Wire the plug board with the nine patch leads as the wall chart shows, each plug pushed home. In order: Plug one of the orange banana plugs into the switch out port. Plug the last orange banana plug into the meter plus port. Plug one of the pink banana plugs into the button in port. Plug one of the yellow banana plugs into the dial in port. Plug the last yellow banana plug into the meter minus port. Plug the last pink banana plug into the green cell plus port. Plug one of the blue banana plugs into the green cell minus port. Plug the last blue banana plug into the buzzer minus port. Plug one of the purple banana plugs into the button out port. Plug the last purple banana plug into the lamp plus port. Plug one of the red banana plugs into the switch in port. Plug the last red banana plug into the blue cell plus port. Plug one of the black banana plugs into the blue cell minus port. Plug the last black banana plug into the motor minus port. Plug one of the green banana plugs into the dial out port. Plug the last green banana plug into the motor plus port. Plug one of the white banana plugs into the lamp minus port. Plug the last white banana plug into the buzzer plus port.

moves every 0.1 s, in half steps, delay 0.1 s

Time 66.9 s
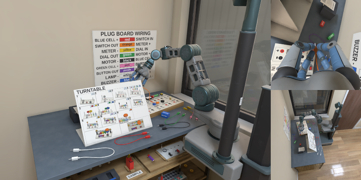C519 R501605577444581483479506598017t500482657i518500657m500518657r482500657e583543544

R581398501545472501500
R582400502547474500500
R581398501549476499500
R577398502549476499500
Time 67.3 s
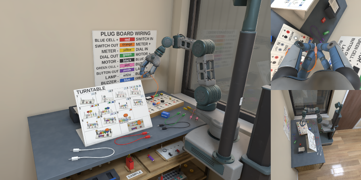C519 R518583578445583500461474588017t500482657i518500657m500518657r482500657e597535532

R577398502549478499500
R580398503551478501500
R572398500549476501500
R539396490546470503500
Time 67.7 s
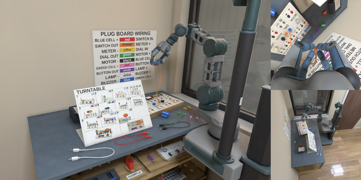C519 R535562579442579521449445566017t500482657i518500657m500518657r482500657e609533519

R496402482542464504500e522502526
R439434473536460506500e495500515
R399466466529458511500
R376486464524456513500
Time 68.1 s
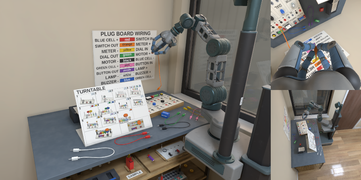C519 R530544574433570526438428533016t500482657i518500657m500518657r482500657e613533521

R375492464522454513500
R379494465518454515500
R378494463516454515500
R377496459515456518500
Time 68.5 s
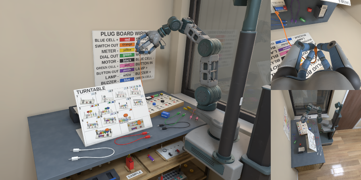C519 R504543566421560511440420501016t500482657i518500657m500518657r482500657e602533523

R378498457514458521500
R381498452513458523500
R382498449513460525500
R381500447514464527500
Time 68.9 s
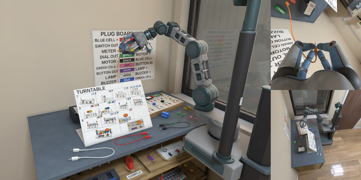C519 R479542556413548491455414476016t500482657i518500657m500518657r482500657e588536531

R382500445514466527500
R384506444513468523500
R389520446511472519500
R407552453511476513500
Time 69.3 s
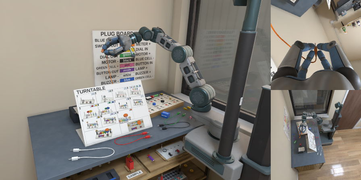C519 R455542544410535473478412459016t500482657i518500657m500518657r482500657e569544537

R433582467513478506500
R473604491514482497500
R505618509514484491500
R537616525516486486500
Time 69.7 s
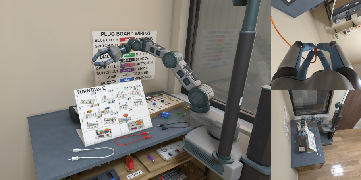C519 R443561538415537463486416448016t500482657i518500657m500518657r482500657e557553539

R553608536519486482500
R568592548519488481500
R580578552519488481500
R589568557519488482500
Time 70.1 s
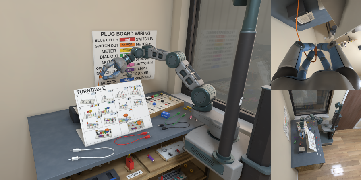C519 R456583546423551461482425436016t500482657i518500657m500518657r482500657e562554544

R591564559519488482500
R592564560517488483500
R592564560516488486500
R592564560512488487500
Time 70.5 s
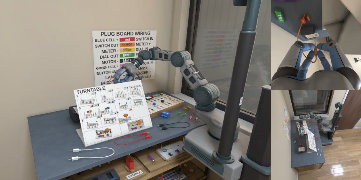C519 R475597559433565463481437425016t500482657i518500657m500518657r482500657e571554550

R591562559510488488500
R592564560509490488500
R593566558507490491500
R593566558506490494500
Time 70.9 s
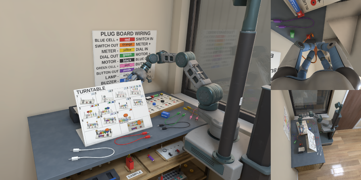C519 R495611572442572463482444419016t500482657i518500657m500518657r482500657e580556557

R593566558507492495500
R596560559506492498500
R598550560506492498500
R596538561506494500500
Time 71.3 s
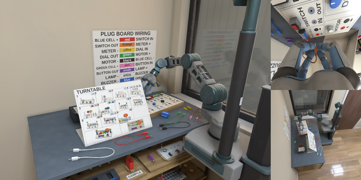C519 R515624584446575462487448416016t500482657i518500657m500518657r482500657e591559565

R585530552506494500500
R557530535506496500500
R524536515
R504524501
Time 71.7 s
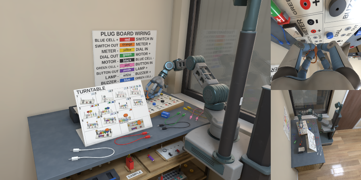C519 R530631594447576463490451413016t500482657i518500657m500518657r482500657e600564570

R500508500500500500500
hold
hold
R500500500
hold
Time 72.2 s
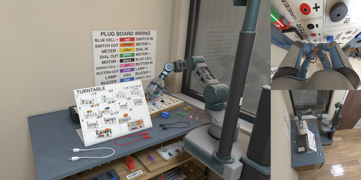C519 R530633594447576463490451413016t500482657i518500657m500518657r482500657e601564571

R500506500
R500510500499500498500
R500510500
R500508500
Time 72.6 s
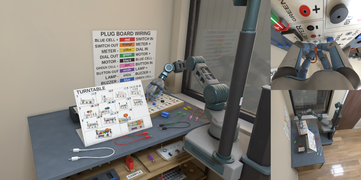C519 R530635594447577463489451413016t500482657i518500657m500518657r482500657e601565571

R500506500
R500506500
R500508500
R500508500
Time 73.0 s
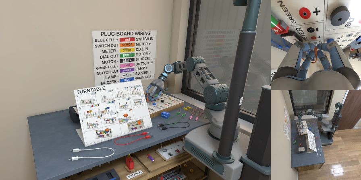C519 R530636594447577463489451413016t500482657i518500657m500518657r482500657e600565571

hold
hold
hold
R500506500
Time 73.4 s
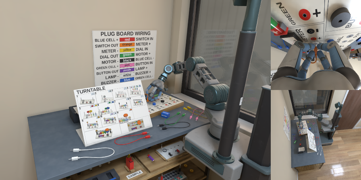C519 R530637594447577463489451413016t500482657i518500657m500518657r482500657e601566571

R500510500
R500512500
hold
R498506501
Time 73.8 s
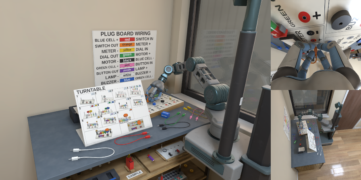C519 R530639594447576463490451413016t500482657i518500657m500518657r482500657e601566571

hold
hold
Rm500488494r511500494
Rm500496498r504500498
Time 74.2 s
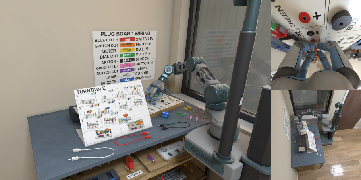C519 R530639594447576463490451413016t500482657i518500657m500518657r482500657e601566571

R498502501503498497500t500499500i501500500m500501500r499500500
R497500499507496495500t500496500i504500500m500503500r497500500
R494496496515492488500t500494500i506500500m500504500r495500500
R492492495525488480500t500494500i506500500m500505500r494500500
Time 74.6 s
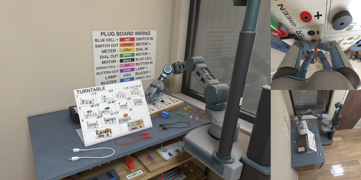C519 R530639594450579465490454412022t500480657i520500657m500521657r479500657e600565571

R485490493534480471500m500505500r495500500e472466451
R484488491540476462500m500502500r498500500e464472441
R484490491543472459500
R484492491540472458500
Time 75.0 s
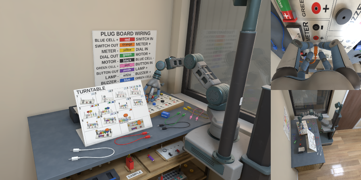C519 R528638593473594480497479402031t500475657i524500657m500525657r475500657e595559562

R487494492533476463500
R488498491525482470500
R494498494515490482500r501500500
hold
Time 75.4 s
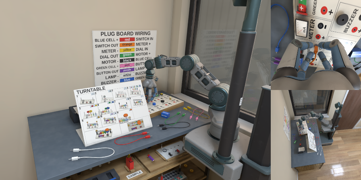C519 R526637592498600498510498401031t500475657i525500657m500525657r475500657e585559551

hold
R501502502r500500501
hold
R499500498r499500500
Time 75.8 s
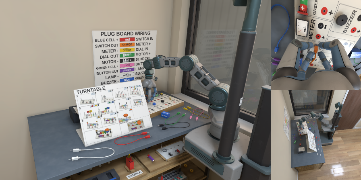C519 R526637592499600500511500401031t500475657i525500657m500525657r476500658e584559549

hold
R500500500t500505500i495500500m500495500r506500500
Rr505500500
Rt500505500i495500500m500495500r505500500
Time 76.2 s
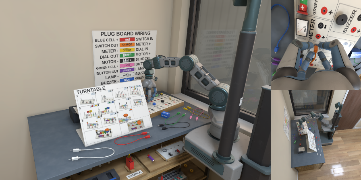C519 R526637592500600500511500401026t500477657i523500658m500523657r478500658e584559549

Rt500505500i495500500m500495500r506500500
Rt500505500i495500500m500495500
Rt500505500i495500500m500495500r505500500
Rt500505500i495500500m500499500r506500500
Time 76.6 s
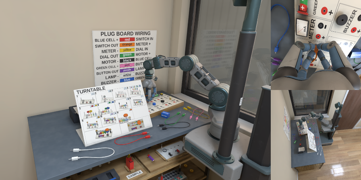C519 R526637592500600500511500401015t500484658i517500658m500518658r483500658e583559549

Rt500505500i499500500m500501500r501500500
Rt500507496i489500494m500488494r512500494
Rt500518489i471500482m500470482r529500481
Rt500523485i464500475m500462475r536500474
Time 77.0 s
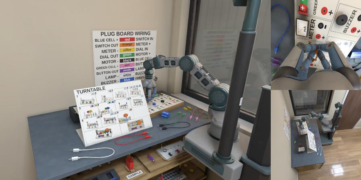C519 R526637592500600500511500401009t500488657i514500657m500516657r486500658e584559549

Rt500521486m500465476
Rt500521486i466500475m500465475r534500475
Rt500522486i465500475m500464475
Ri464500474m500464474r535500474
Rt500523485i464500473m500463473r536500473
Ri463500472m500462472r537500472
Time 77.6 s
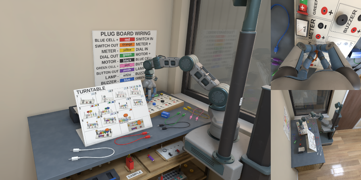C519 R526637592500600500511500401006t500489656i513500657m500514657r488500657e583559549

R500500500t500524484i462500471m500461471r537500471
Rt500524483i462500470m500461470r538500470
Ri461500469m500460469r539500469
Rt500525482i460500468m500460468r539500468
Ri460500467m500459467r540500467
Rt500526481i459500466m500458466r541500466
Ri458500465m500458465r541500465
Rt500527480i458500464m500457464r542500464
R498502501t500528480i457500463m500456463r543500463
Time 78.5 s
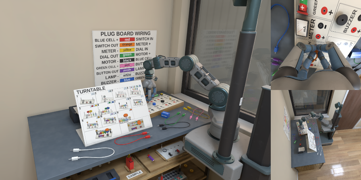C519 R526637591500600500511500401005t500490656i513500657m500514657r488500657e583559549

R499506503t500528479i457500462m500456462r543500462
R499508503
R499512503
R499514503
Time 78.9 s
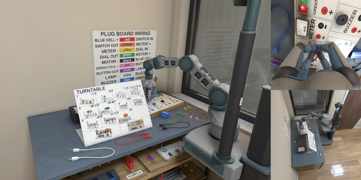C519 R526637592500600500511500401005t500490656i513500657m500514657r488500657e583560549

R499516503
R501520502
R501522502
hold
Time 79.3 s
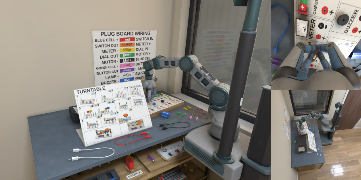C519 R526638592499600500511500401005t500490655i513500657m500514657r488500657e583560549

R500516500
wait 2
R498512501t500524482i461500467m500460467r539500467
R498510501t500510492i478500484m500477484r521500484
R500508500t500492500i502500498m500501498r497500498
